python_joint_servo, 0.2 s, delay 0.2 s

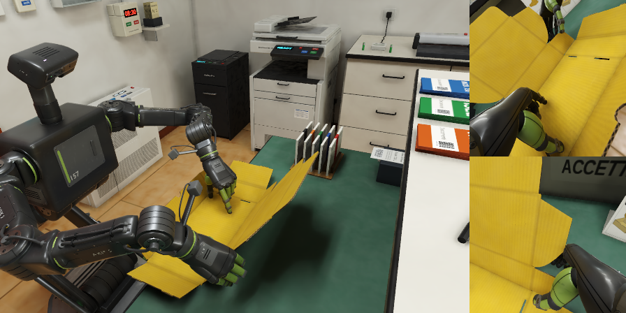R joints 87 30 -67 56 89 -71 39, 658 -152 868, -20 55 -81, 97 -2 -25, 71, tips 15 4 124, 21 90 126, 4 90 125, -12 90 122, -27 89 109. L joints 79 36 -69 102 63 -75 35, 533 84 816, 0 0 -100, -88 47 0, 56, tips 15 1 125, 15 -96 126, 6 -43 71, -10 -41 63, -22 -39 57. Torso joints 221. Base. Camera 920 -614 1460, -36 77 -52, 92 40 -5
right.servo_j([1.512, 0.523, -1.166, 0.971, 1.554, -1.247, 0.680])
right.gripper.move(0.071)
right.move_thumb(0.015, 0.004, 0.124)
right.move_index(0.021, 0.090, 0.126)
right.move_middle(0.004, 0.090, 0.125)
right.move_ring(-0.012, 0.090, 0.122)
right.move_little(-0.027, 0.089, 0.109)
left.servo_j([1.374, 0.629, -1.202, 1.785, 1.094, -1.317, 0.611])
left.gripper.move(0.056)
left.move_thumb(0.015, 0.001, 0.125)
left.move_index(0.015, -0.096, 0.126)
left.move_middle(0.006, -0.043, 0.071)
left.move_ring(-0.010, -0.041, 0.063)
left.move_little(-0.022, -0.039, 0.057)
torso.move(0.221)
base.move(0.000, 0.000, 0.000)

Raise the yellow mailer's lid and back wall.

right.servo_j([1.536, 0.500, -1.197, 0.939, 1.521, -1.290, 0.637])
right.move_middle(0.004, 0.089, 0.125)
right.move_little(-0.028, 0.092, 0.108)
left.servo_j([1.360, 0.635, -1.209, 1.791, 1.081, -1.306, 0.611])
left.gripper.move(0.054)
left.move_thumb(0.015, 0.000, 0.125)
left.move_index(0.016, -0.094, 0.126)
left.move_middle(0.006, -0.043, 0.069)
left.move_ring(-0.010, -0.041, 0.062)
left.move_little(-0.021, -0.040, 0.056)
